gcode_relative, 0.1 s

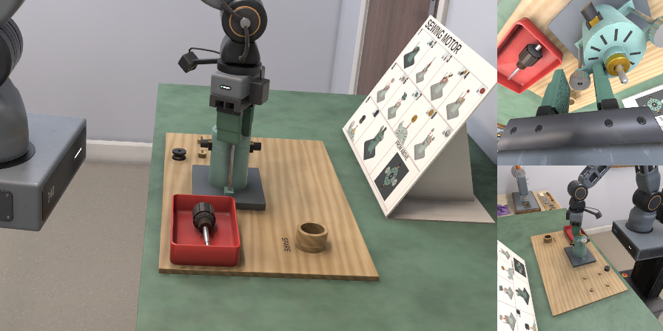R 453 49 939, 1 0 -100, 34 94 0, 33. Base. Camera 505 -1205 1409, -2 92 -39, 99 5 8

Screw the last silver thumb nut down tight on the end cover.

G91 G1 X0.0 Y0.0 Z0.0 A0.0 B0.1 C-9.5 S15.0
